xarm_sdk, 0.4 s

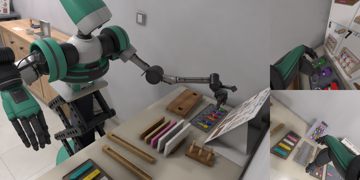R 415 -435 316, 0 0 -100, 100 0 0, 96, tips 15 -12 123, 21 106 124, 4 106 125, -13 107 122, -28 104 102. L 632 550 48, 14 3 -99, -3 -100 -4, 35, tips 15 -20 124, 24 -69 126, 6 -72 125, -10 -40 66, -21 -39 60. Base. Camera 902 -585 738, -55 65 -52, 74 67 6
right.set_servo_cartesian([415.0, -435.0, 316.1, -180.0, -0.1, 90.0])
right.set_gripper_position(850)
right.move_thumb(14.9, -12.0, 123.1)
right.move_index(21.1, 105.6, 124.2)
right.move_middle(4.0, 106.3, 125.3)
right.move_ring(-12.5, 106.7, 121.6)
right.move_little(-28.1, 104.4, 102.2)
left.set_servo_cartesian([631.9, 550.0, 48.4, -177.8, -7.7, -1.8])
left.set_gripper_position(313)
left.move_thumb(15.2, -20.0, 124.4)
left.move_index(23.9, -68.6, 125.7)
left.move_middle(5.8, -72.0, 125.4)
left.move_ring(-9.9, -40.2, 66.5)
left.move_little(-21.0, -38.7, 59.7)
base.move(0.0, 0.0, 0.0)

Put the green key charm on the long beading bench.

right.set_servo_cartesian([415.0, -435.3, 316.1, -180.0, 0.0, 90.0])
left.set_servo_cartesian([631.3, 550.3, 45.3, -177.7, -7.7, -1.8])
left.set_gripper_position(186)
left.move_thumb(15.2, -27.3, 124.0)
left.move_index(23.8, -64.5, 125.7)
left.move_middle(5.8, -64.5, 125.4)
left.move_ring(-10.1, -39.6, 66.7)
left.move_little(-20.6, -38.4, 59.4)
